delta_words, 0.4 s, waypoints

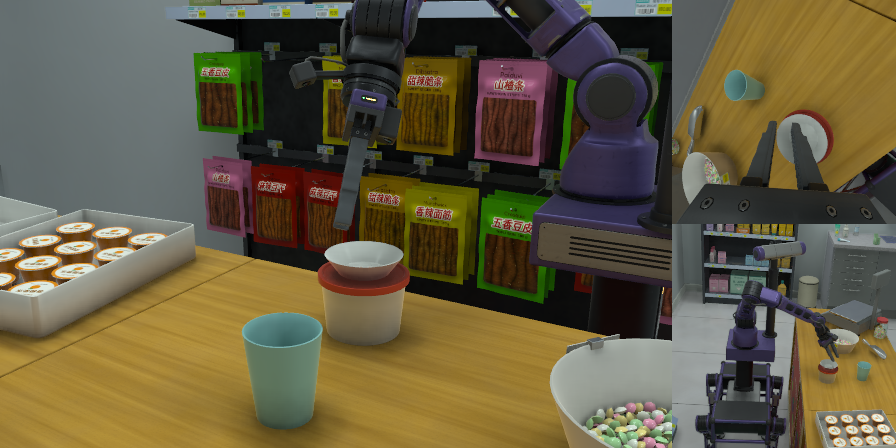R 8 214 739, -20 88 -44, -6 43 90, 21. Camera 361, 0 29 96, 100 0 0

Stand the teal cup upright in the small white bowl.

R left 54 down 15 near 121 tipaway 17 ccw 15 tipleft 11 open 7
